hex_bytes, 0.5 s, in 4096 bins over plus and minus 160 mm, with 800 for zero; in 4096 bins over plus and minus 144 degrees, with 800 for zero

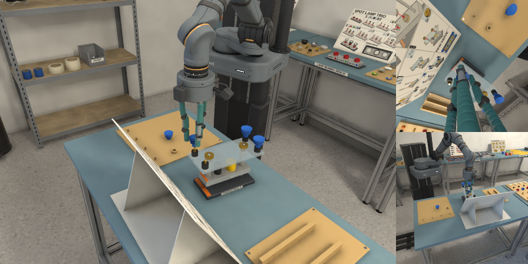R 0 498 754, 0 100 0, -35 0 94, 33. Base. Camera 678, 1 54 84, 100 -2 0

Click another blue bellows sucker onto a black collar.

7F88078A0800800800C18800800800
